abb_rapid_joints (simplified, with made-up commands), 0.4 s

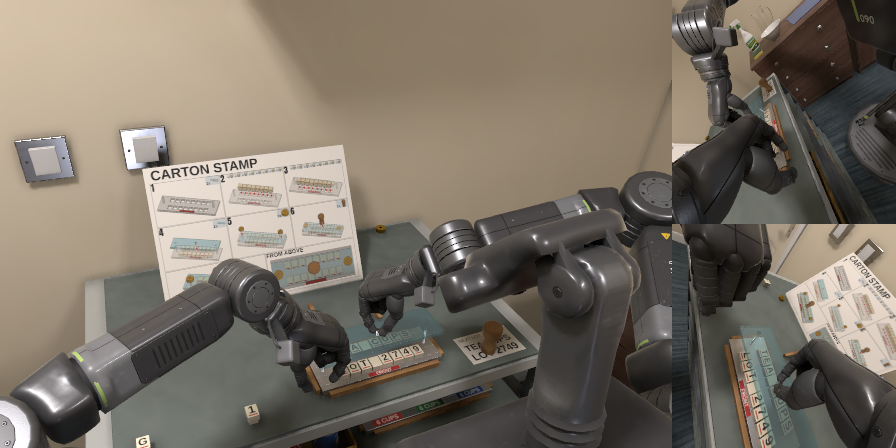R joints 128 35 -107 120 82 -50 48, 449 -20 92, 2 0 -100, 72 69 2, 0, tips 15 37 124, 16 55 125, 6 45 63, -10 43 57, -22 41 51. L joints 124 59 -98 126 121 -59 -23, 357 122 110, 0 0 -100, -7 100 0, 15, tips 15 -25 124, 15 -68 125, 7 -43 74, -10 -40 66, -21 -40 59. Torso joints 186. Base. Camera -158 330 723, 78 -34 -52, -38 -93 4
T_ROB_R: MoveAbsJ [127.8,34.7,-107.2,119.7,81.8,-50.2,48.3], v10, fine, tool0;
T_ROB_R: g_MoveTo 0.0;
T_ROB_R: Set_thumb [15.0,37.1,124.2];
T_ROB_R: Set_index [16.2,54.6,125.3];
T_ROB_R: Set_middle [6.5,45.0,63.0];
T_ROB_R: Set_ring [-10.2,42.7,56.5];
T_ROB_R: Set_little [-22.1,41.4,51.1];
T_ROB_L: MoveAbsJ [123.6,59.3,-98.0,125.9,121.4,-58.7,-23.0], v10, fine, tool0;
T_ROB_L: g_MoveTo 15.4;
T_ROB_L: Set_thumb [15.0,-25.3,124.1];
T_ROB_L: Set_index [15.0,-68.1,125.3];
T_ROB_L: Set_middle [6.6,-43.2,73.9];
T_ROB_L: Set_ring [-9.8,-40.4,66.1];
T_ROB_L: Set_little [-21.1,-39.6,59.5];
Set_torso [186.3];
Set_base [0.0,0.0,0.0];

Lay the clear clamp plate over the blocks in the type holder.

T_ROB_R: MoveAbsJ [127.0,34.6,-107.9,120.9,78.0,-50.2,51.7], v30, fine, tool0;
T_ROB_R: Set_thumb [16.6,46.8,121.2];
T_ROB_R: Set_index [17.4,44.9,121.5];
T_ROB_R: Set_middle [6.5,45.0,62.8];
T_ROB_R: Set_ring [-10.3,42.9,56.4];
T_ROB_R: Set_little [-21.7,41.4,51.0];
T_ROB_L: g_MoveTo 15.1;
T_ROB_L: Set_thumb [15.1,-25.2,124.1];
T_ROB_L: Set_index [14.9,-67.8,125.2];
T_ROB_L: Set_middle [6.5,-43.3,74.2];
T_ROB_L: Set_little [-20.9,-39.6,59.6];
